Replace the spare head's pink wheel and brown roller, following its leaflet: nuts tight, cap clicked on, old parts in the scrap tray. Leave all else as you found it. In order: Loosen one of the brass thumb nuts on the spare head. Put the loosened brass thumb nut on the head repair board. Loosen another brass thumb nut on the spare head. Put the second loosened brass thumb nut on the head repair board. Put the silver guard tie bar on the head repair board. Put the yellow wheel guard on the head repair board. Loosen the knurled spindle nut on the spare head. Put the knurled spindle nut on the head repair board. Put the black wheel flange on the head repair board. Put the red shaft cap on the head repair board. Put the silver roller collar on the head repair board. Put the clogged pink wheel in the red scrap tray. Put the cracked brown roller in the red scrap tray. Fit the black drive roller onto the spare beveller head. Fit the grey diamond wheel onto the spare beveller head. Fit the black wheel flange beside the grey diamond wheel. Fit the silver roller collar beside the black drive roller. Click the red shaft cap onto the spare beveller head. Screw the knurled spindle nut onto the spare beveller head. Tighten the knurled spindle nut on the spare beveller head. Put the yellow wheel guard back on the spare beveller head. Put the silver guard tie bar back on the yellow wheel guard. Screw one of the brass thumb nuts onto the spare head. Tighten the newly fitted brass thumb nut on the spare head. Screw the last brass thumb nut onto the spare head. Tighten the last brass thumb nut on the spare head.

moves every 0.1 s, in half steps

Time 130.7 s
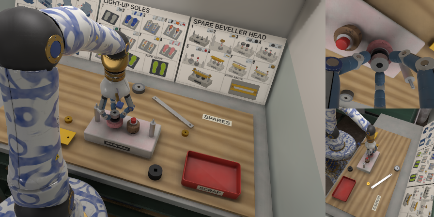C542 R479648404500600501405500532036t500474646i522513646m477513647e459549333

R500500500500620500500i501500501
R500500500499620502500
R500500500499620502500
R500500500500620500500
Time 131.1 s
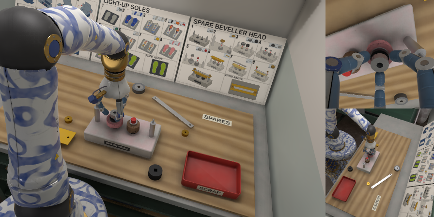C542 R479649404500600500454500589037t500474646i523513647m477514647e459550333

R500500500500620500500
R500500500500622500500
R500500500500622500500
R500498500500620500500
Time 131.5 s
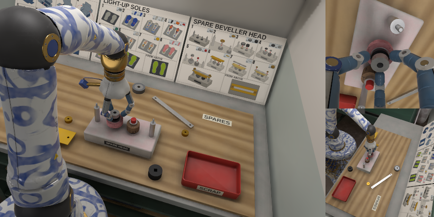C542 R479649404501600500549500587037t500474646i523513647m477514647e458550333

R500498500500620500500
R500500500500620500500
R500500500500620500500
R500500500500620500500e489502504
